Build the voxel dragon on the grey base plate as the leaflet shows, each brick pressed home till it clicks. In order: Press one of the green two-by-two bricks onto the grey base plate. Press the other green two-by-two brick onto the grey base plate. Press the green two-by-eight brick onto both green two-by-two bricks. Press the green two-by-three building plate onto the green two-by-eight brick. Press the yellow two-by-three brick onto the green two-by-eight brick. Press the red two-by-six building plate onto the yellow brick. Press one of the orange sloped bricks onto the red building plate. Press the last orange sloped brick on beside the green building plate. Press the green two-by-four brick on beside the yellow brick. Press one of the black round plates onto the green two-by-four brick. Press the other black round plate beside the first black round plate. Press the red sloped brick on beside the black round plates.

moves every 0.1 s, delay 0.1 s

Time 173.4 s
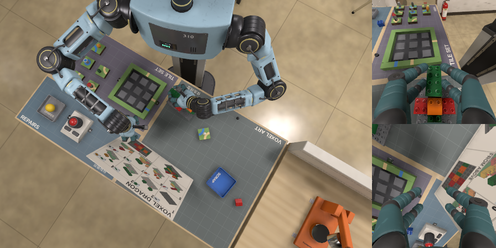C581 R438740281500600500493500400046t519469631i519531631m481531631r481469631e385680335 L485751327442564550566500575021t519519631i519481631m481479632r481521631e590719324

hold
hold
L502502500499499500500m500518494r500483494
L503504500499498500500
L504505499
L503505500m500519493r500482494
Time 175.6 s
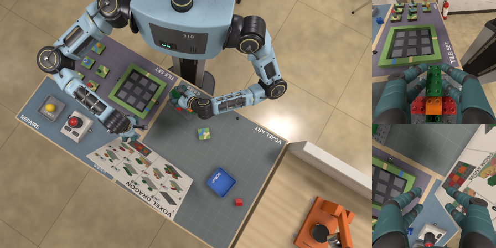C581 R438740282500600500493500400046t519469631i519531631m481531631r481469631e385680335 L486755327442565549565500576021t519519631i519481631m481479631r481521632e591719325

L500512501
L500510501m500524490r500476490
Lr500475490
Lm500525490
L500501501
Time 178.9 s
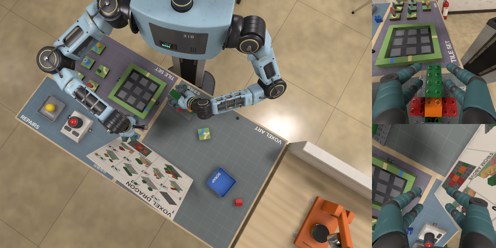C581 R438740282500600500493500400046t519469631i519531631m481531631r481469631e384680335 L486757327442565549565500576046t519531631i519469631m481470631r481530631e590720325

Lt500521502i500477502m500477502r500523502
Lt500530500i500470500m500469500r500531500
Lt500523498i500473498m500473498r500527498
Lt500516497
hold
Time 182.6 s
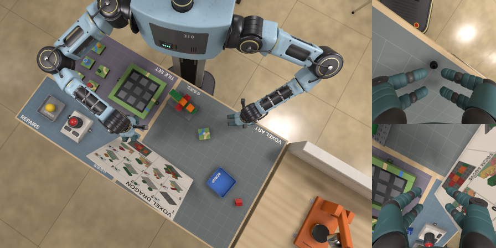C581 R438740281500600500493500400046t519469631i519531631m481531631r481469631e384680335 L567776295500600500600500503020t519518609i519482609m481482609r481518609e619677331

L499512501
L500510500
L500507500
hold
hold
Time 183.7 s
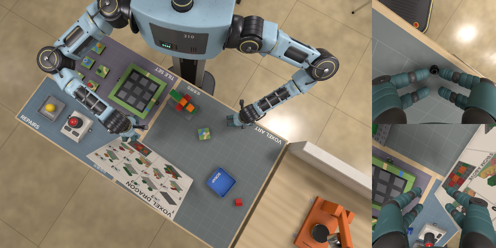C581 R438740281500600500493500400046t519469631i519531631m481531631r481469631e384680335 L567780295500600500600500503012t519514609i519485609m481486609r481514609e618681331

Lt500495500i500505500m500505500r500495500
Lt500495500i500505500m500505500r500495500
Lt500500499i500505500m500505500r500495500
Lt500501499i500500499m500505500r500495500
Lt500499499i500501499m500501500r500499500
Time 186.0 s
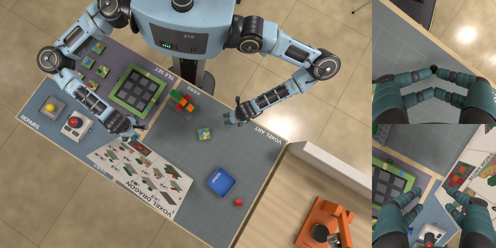C581 R438740282500600500493500400046t519469631i519531631m481531631r481469631e384680335 L559771297500600501600500506005t519510609i519489610m481494607r481506607e618680330

L439467519502496500500
L437471521501497500500e468553477
L435475523501497500500
L434480524
L434485526
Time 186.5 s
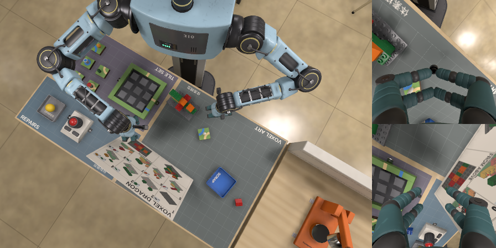C581 R438740281500600500493500400046t519469631i519531631m481531631r481469631e384680335 L535758305500600503599500512005t519510609i519489610m481494607r481506607e609698323

L433489527e434546472
L433491528499501500500e431532466
L433493529499502501500e429516461
L435495529498503501500e428504459
L439499528498504501500e430496464
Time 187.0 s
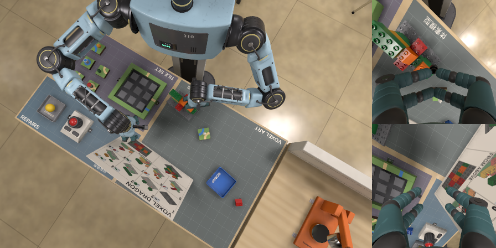C581 R438740282500600500493500400046t519469631i519531631m481531631r481469631e384680335 L509753315500600502599500512005t519510609i519489610m481494607r481506607e583715311

L445503525e435492471
L458509520499503500500e451494483
L471514514
L485513508
L494508504
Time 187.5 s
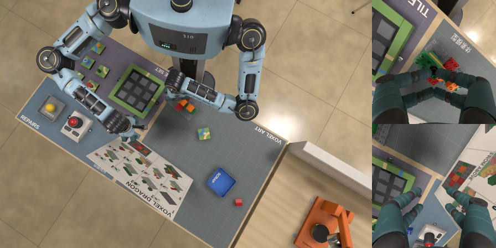C581 R438740282500600500493500400046t519469631i519531631m481531631r481469631e384680335 L488755324501600500600499508005t519510609i519489610m481494607r481506607e559714301

hold
L501500501500500501500
hold
hold
L500502501
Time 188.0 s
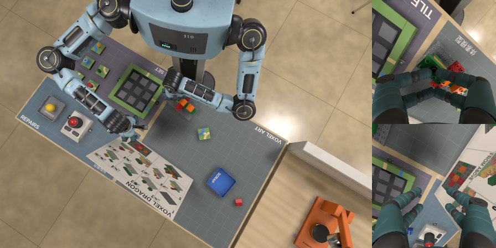C581 R438740282500600500493500400046t519469631i519531631m481531631r481469631e384680335 L486757325500600500600500508005t519510609i519489610m481494607r481506607e558714301

L500504500
L501505500
L501504500
hold
L501501501
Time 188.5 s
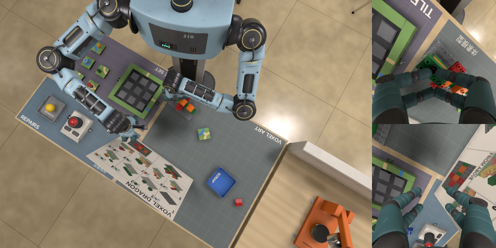C581 R438740282500600500493500400046t519469631i519531631m481531631r481469631e384680335 L486758324500600500600500507005t519510609i519489610m481494607r481506607e558715301

hold
hold
L501501502
hold
L501501503
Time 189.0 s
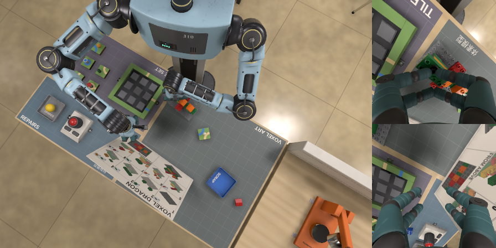C581 R438740282500600500493500400046t519469631i519531631m481531631r481469631e384680335 L486759325500600500600500508005t519510609i519489610m481494607r481506607e558715301

hold
hold
hold
L501503501
L501505501
L501507501
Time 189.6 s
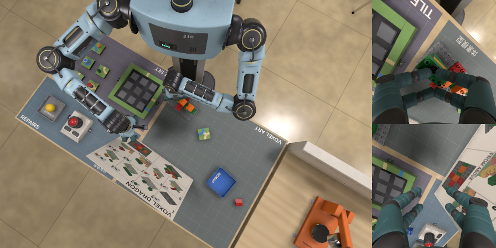C581 R438740282500600500493500400046t519469631i519531631m481531631r481469631e384680335 L486759325500600500600500508005t519510609i519489610m481494607r481506607e558715302

L501508501
L501507501
L501507501
hold
hold
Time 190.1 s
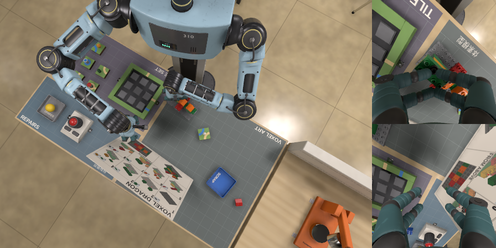C581 R438740282500600500493500400046t519469631i519531631m481531631r481469631e384680335 L486760325500600501600500507005t519510608i519489608m481494607r481506607e558715302

L501503501
L501500501
L501499501
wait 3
Lt500497498i500505497m500502498r500498498
Lt500500499i500500499m500500499r500500499
Lt500502500i500498500m500498500r500502500
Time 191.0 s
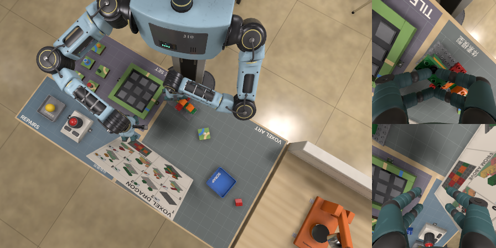C581 R438740282500600500493500400046t519469631i519531631m481531631r481469631e384680335 L486760325500600500600500508006t519510609i519489609m481493607r481507607e558715302

Lt500505500i500495500m500496500r500504500
L500499500t500508501i500491501m500490501r500509501
Lt500506500i500493500r500509501
Li500497500m500492501r500508501
L501500501t500501500m500496501r500505501
hold
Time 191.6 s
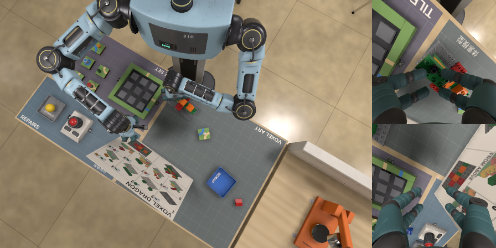C581 R438740282500600500493500400046t519469631i519531631m481531631r481469631e384680335 L486759325500600500600500508021t519518609i519481609m481484608r481516608e558715302

hold
hold
hold
L502500500
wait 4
Rt500498501i500502501m500502501r500498501
Rt500490502i500510502m500511502r500489502
Rt500477502i500523502m500523502r500477502
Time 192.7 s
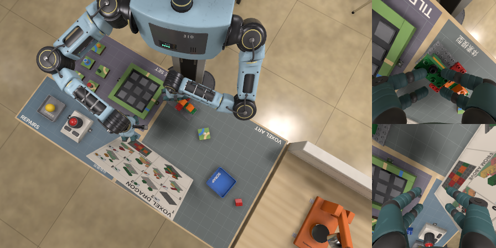C581 R438740282500600500493500400046t519469631i519531631m481531631r481469631e384680335 L487760325500600500600500508020t519518609i519482609m481483609r481518609e559715302

Rt500473500i500530500m500530500r500469500
Rt500475498i500527498m500527498r500473498
hold
hold
Rt500497499m500503499
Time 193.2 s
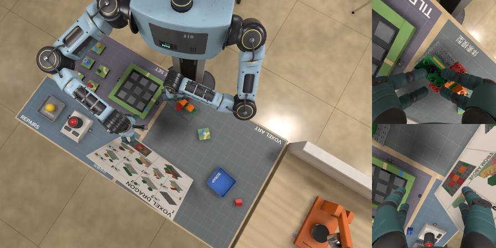C581 R438740282500600500493500400110t519437632i519563632m481563632r481437632e384680335 L487760325500600500600500508020t519518609i519482609m481483609r481518609e559715302

hold
R500496501500498500500t500512500i500488500m500488500r500512500 L501494500
R499490502500495500500i500488500 L501486499501498500500e499494494
R498488504499490500500t500512500i500489500m500489500r500512500 L501477495503495501500e500487488
R497493507500485500500t500510499i500490499m500490499r500511499 L501472489507490501500e504481484
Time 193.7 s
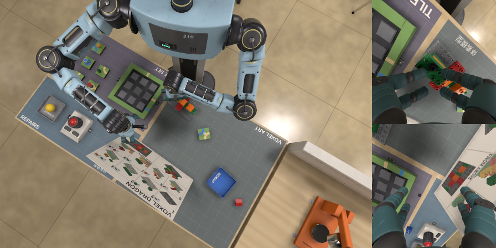C581 R438739282500600500495500400095t519445632i519556632m481556632r481444632e384680336 L487757324500600500600500509020t519518609i519482609m481483609r481518609e558714301

R495501508500480500500t500511498i500490500m500489500r500511499 L502472483510486502500e510477483
R494507509500476500500t500511492i500489496m500489496r500511494 L502475479512483502500e516479486
R493510509500475500500t500515485i500489489m500488489r500513487 L503480477513481503500
R493511510500474500500t500515483i500486484m500485484r500517482 L503484476513480504500
R493510510500474500500t500513487i500485484m500485484r500514485 L504487476513479505500
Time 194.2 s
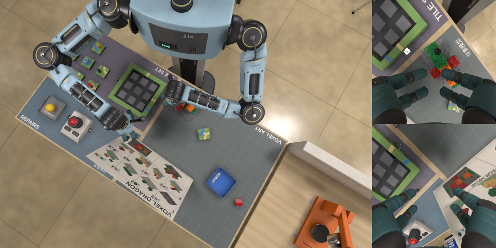C581 R435740284500600500524500403061t519464621i519541626m481540626r481461624e382679338 L487747317496599514596500529020t519518609i519482609m481483609r481518609e562707296

R492509510500474500500t500509491i500488487m500488487r500511489 L504489476513480506500
R492508509500474500500t500509495i500490491m500491491r500509493 L504491476512480506500
R491507509500474500500t500509498i500491495m500492495r500508496 L505493475512480507500
R491507508500474500500t500503499i500491497m500491497r500508498 L505495475511480507500
R491507509500474500500t500503499i500498499m500498499r500501499 L505496475511480508500
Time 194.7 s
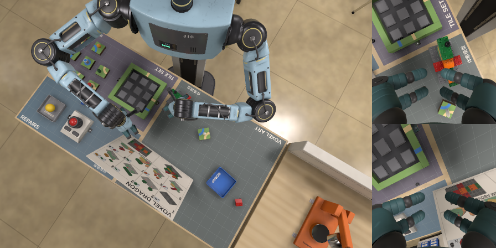C581 R432744288500600500557500418028t519480609i519524610m481524610r481477610e380679343 L488743308482594528584500554020t519518609i519482609m481483609r481518609e572706298

R491508509500474501500t500508496i500491494m500491494r500508494 L506496475510480509500e523505514
R491510509500474501500t500503499i500496498m500497498r500504498 L506497476510479510500
R490512508500474500500t500505497i500490495m500491495r500510495 L507497476509479510500
R490514507500474500500t500497502i500501502m500501502r500499502 L507497476508479511500
R489518507500474500500r500498503 L507497476508480511500
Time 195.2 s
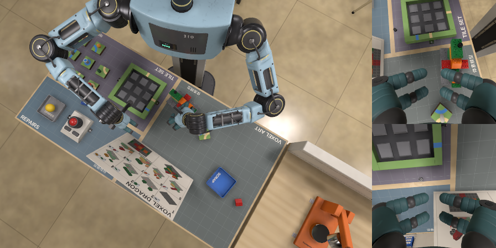C581 R428748291500600500583500444013t519485607i519515606m481515606r481486606e378680347 L490742298462586533566500576020t519518609i519482609m481483609r481518609e581708303

R490522507500474500500 L506498477508480511500
R489527507500474500500m500502502e498502505 L507498477507480512500
R489532507500474500500 L507498477506480512500
R489537506500475500500r500499500 L508497477505480513500
R490543506500475501500 L508497478504481512500
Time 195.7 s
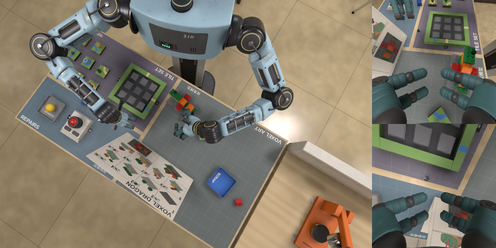C581 R424758293501600500597500476020t519482609i519518609m481518609r481483609e376681350 L491741288440575528542500591020t519518609i519482609m481483609r481518609e590708309

R491544505499478500500 L507497481503483511500
R493543505499483500500 L505497485502486509500
R495534504499489500500 L504498490501490507500
L502498495501494504500
hold
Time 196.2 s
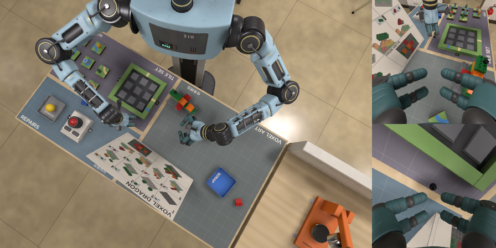C581 R420774295500600500600500502020t519482609i519518609m481518609r481482609e378686350 L493739281426565517523500597020t519518609i519482609m481483609r481518609e596708315

R500502501
hold
hold
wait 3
R501499501 L499500502
hold
